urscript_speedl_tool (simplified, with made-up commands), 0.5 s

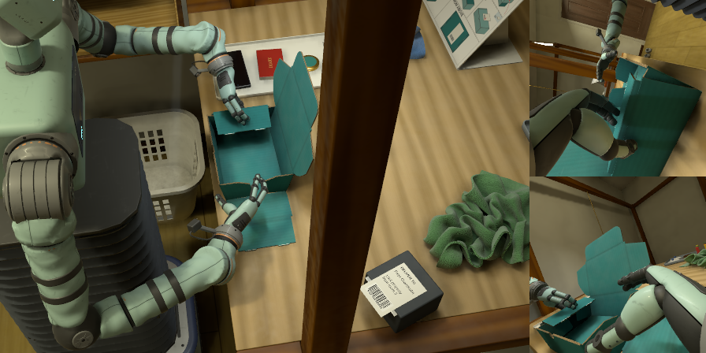R -73 1185 880, -21 23 95, 91 -32 27, 81, tips 13 -10 103, 18 89 104, 3 90 105. L -69 1213 1131, 52 82 -22, -4 29 96, 39, tips 13 -18 104, 15 -74 105, 3 -65 105. Base. Camera 2082, -1 79 61, 100 1 0

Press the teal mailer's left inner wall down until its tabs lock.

right: speedl(in_tool([0.006, 0.002, 0.084, -0.14, 0.17, 0.29]), a=5)
right: rq_move(0)
right: set_thumb([0.000, 0.000, 0.000])
right: set_index([0.000, 0.000, 0.000])
right: set_middle([0.000, 0.000, 0.000])
left: speedl(in_tool([0.000, 0.001, -0.001, 0.00, 0.00, 0.00]), a=5)
left: rq_move(179)
left: set_thumb([0.000, 0.000, 0.000])
left: set_index([0.000, 0.000, 0.000])
left: set_middle([0.000, 0.000, 0.000])
set_base([0.000, 0.000, 0.000])
